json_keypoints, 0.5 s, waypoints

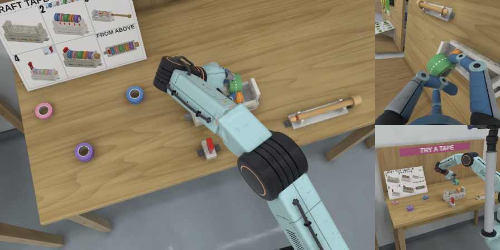R 605 34 191, 4 -74 -67, 16 67 -73, 51, tips 0 29 103, 33 15 148, -33 15 148. Base. Camera 173 313 1189, 32 -11 -94, -29 -96 1
{"arm": {"points": [599.4, 122.5, 271.0, 599.0, 9.8, 216.5, 610.7, 57.6, 164.6], "thumb": [0.0, 28.5, 102.5], "index": [32.6, 15.0, 147.6], "middle": [-33.5, 15.3, 147.8]}, "base": [0.0, 0.0, 0.000]}

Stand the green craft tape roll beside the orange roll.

{"arm": {"points": [609.7, 138.0, 239.7, 609.5, 29.3, 181.4, 608.8, 67.0, 138.9], "thumb": [0.0, 28.6, 102.1], "index": [19.5, 11.9, 144.6], "middle": [-21.9, 12.8, 145.4]}}
